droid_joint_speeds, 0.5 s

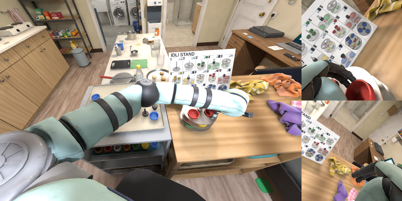R joints 15 138 13 93 156 -85 41, 393 -368 529, 0 0 -100, 100 0 0, 81, tips 13 -10 103, 18 89 104, 3 89 105. L joints 85 4 -74 67 75 -105 126, 515 -120 118, -1 -1 -100, -98 -21 1, 53, tips 13 -6 104, 20 -71 105, 5 -72 105. Torso joints 310. Base. Head 22 45. Camera 100 27 578, 61 26 -74, 37 -93 -2

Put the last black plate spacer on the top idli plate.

[0.00, 0.00, 0.00, 0.00, 0.00, 0.00, 0.00, 0.00, 0.000, 0.000, 0.000, 0.000, 0.000, 0.000, 0.000, 0.000, 0.000, 0.00, 0.00, 0.00, 0.00, 0.00, 0.00, 0.00, 0.20, 0.000, 0.012, 0.000, 0.000, -0.013, 0.000, 0.000, -0.013, 0.000, 0.000, 0.000, 0.000, 0.000, 0.00, 0.00]
